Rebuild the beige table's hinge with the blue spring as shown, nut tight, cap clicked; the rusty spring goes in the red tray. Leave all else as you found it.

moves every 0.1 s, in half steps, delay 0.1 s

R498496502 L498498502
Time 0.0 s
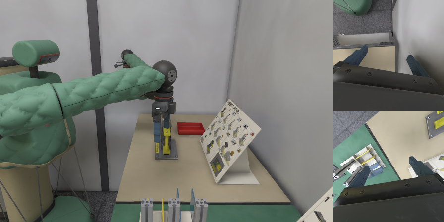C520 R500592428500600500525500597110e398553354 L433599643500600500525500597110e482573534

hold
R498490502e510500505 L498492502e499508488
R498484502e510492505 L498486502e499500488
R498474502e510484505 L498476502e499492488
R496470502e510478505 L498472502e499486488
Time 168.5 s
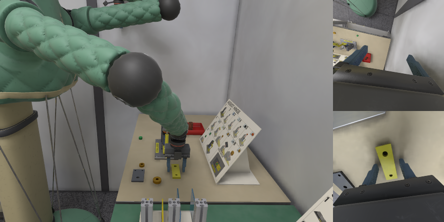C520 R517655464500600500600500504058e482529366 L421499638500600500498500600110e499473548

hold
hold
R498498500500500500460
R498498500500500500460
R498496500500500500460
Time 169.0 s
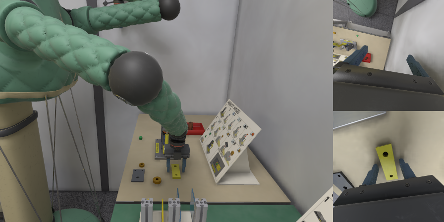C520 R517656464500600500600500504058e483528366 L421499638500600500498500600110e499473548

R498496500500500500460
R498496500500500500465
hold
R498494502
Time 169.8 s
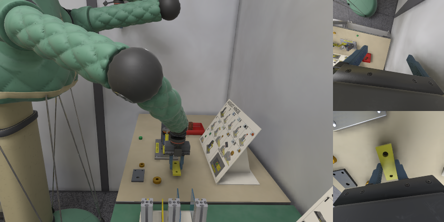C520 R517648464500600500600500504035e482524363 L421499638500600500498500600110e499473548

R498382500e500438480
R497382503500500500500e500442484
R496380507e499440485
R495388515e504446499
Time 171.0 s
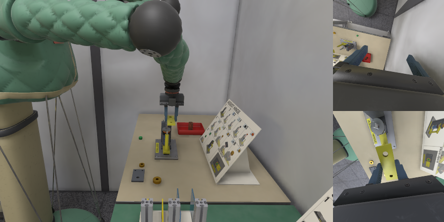C520 R508604498500600500600500504035e494503382 L422499638500600500498500600110e499473548

R479512567e524518569
R486524538e513520542
R493518513
hold
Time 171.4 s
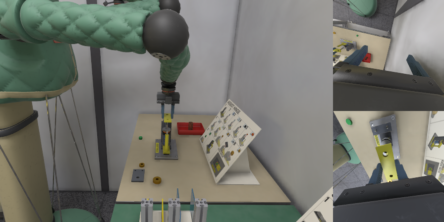C520 R505608509500600500600500504035e497506391 L421499639500600500498500600110e499473548

hold
hold
hold
hold
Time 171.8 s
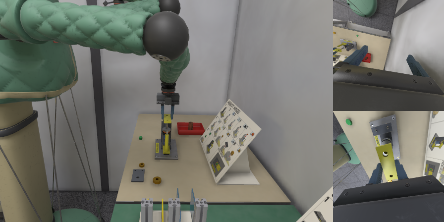C520 R505608508500600500600500504035e497506392 L421499638500600500498500600110e499473548

R498498498
hold
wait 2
R497500495
R497504495
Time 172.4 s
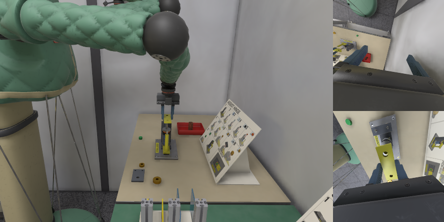C520 R505608508500600500600500504035e497506391 L421499638500600500498500600110e499473548

R497508497
R498508500
R498506500
hold
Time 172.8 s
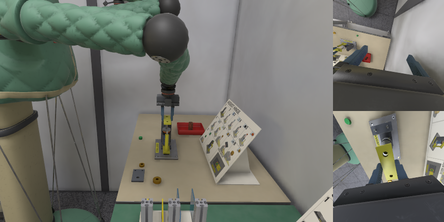C520 R505610508500600500600500504035e497507391 L421499638500600500498500600110e499473548

R497498497
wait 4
R497496495
hold
hold
R497510495
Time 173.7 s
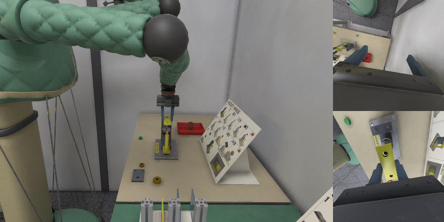C520 R505610508500600500600500504035e497508391 L421499639500600500498500600110e499473548

R497526495
R497542495
R497548495
R497542495
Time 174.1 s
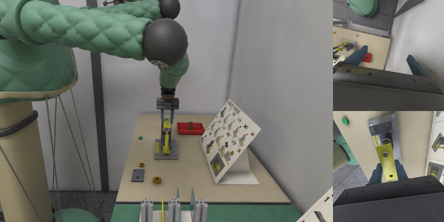C520 R505617508500600501600500504035e497512392 L421499639500600500498500600110e499473548

R497534495
R497526495
R497520495
R497512495
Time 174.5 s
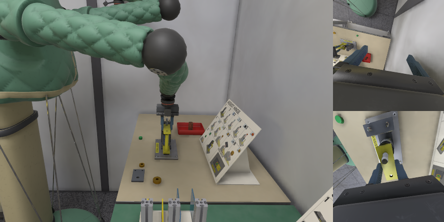C520 R505624508500600501600500504035e497516393 L421499639500600500498500600110e499473548

hold
hold
hold
R497500495498500500513
hold
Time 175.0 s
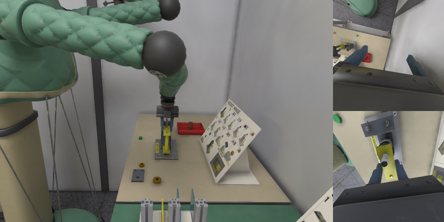C520 R505625508500600501600500504035e497517393 L421499639500600500498500600110e499473548

hold
hold
R498486500
R498468500
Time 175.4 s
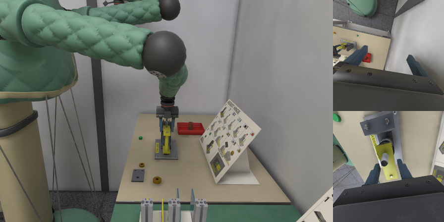C520 R505624507500600500600500504048e497516393 L421499638500600500498500600110e499473548

R498440500e503466495
R496412499e503452488
R490406490e499446477
R474428470
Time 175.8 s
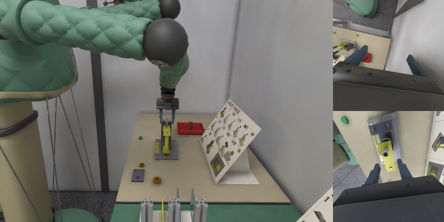C520 R504609507501600500600499504048e497507390 L421499639500600500498500600110e499473548

R456456447
R440480427
R431496415
R427500414
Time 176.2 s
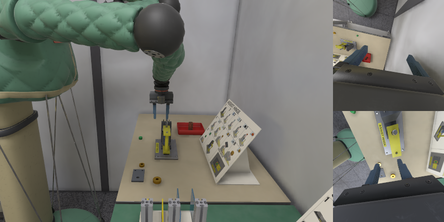C520 R494604494501600500600499504048e492503377 L421499638500600500498500600110e499473548

R427510414e463502424
R432526419
R441548432
R452570448
